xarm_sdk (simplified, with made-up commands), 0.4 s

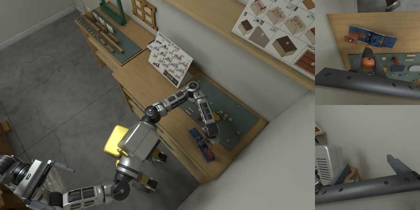R -40 -273 683, 97 6 -24, 8 -99 7, 110. L 417 245 186, 8 9 -99, -75 66 0, 31. Base. Camera 314 -164 1321, -23 41 -88, 93 37 -7
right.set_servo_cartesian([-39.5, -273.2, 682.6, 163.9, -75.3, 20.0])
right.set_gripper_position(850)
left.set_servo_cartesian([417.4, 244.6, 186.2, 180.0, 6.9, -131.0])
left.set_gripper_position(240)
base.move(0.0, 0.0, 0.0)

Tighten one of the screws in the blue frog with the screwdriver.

right.set_servo_cartesian([-38.8, -272.8, 682.8, 163.9, -75.3, 20.0])
left.set_servo_cartesian([417.5, 244.4, 182.3, 180.1, 6.1, -183.6])
left.set_gripper_position(3)
